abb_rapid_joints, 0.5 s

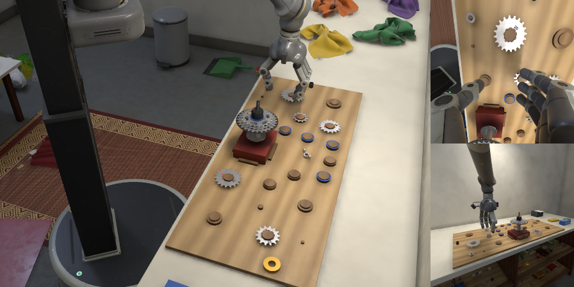R joints -35 82 -64 102 66 74 -50, 585 -111 113, 0 -1 -100, 82 -57 0, 68, tips 0 -48 176, 30 42 178, 0 43 178, -30 43 178. Torso joints 918. Base. Camera 22 -1267 924, 21 74 -64, 96 -28 -1
MoveAbsJ [-34.8,81.7,-64.2,101.7,65.7,74.1,-49.8], vmax, fine, tool0;
g_MoveTo 67.8;
Set_thumb [0.0,-48.5,175.9];
Set_index [30.3,42.3,178.3];
Set_middle [0.0,42.6,178.4];
Set_ring [-30.3,43.0,178.2];
Set_torso [917.6];
Set_base [0.0,0.0,0.0];

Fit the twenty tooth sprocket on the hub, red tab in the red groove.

MoveAbsJ [-35.9,85.0,-62.5,91.6,65.0,73.0,-48.2], vmax, fine, tool0;
g_MoveTo 65.1;
Set_thumb [0.0,-44.6,175.4];
Set_index [30.3,43.2,178.2];
Set_middle [0.0,43.4,178.3];
Set_ring [-30.3,43.1,177.7];
Set_torso [919.1];
